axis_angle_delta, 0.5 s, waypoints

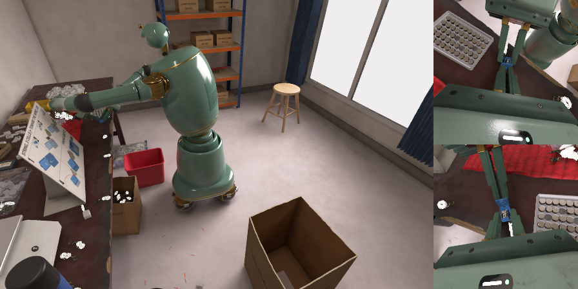R 562 190 739, 36 68 -64, 88 -47 0, 21. L 582 228 759, -34 -62 -71, -88 48 1, 4. Base. Camera -431 1236 1450, 20 -78 -59, -97 -24 0

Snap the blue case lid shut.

right position: 0.0 0.0 0.0; rotation: 0.46 -0.80 -0.38 0.1; gripper: 1.5
left position: -1.0 -1.9 0.6; rotation: -0.99 0.14 -0.10 0.1; gripper: 0.7
base: 0.0 0.0 0.0
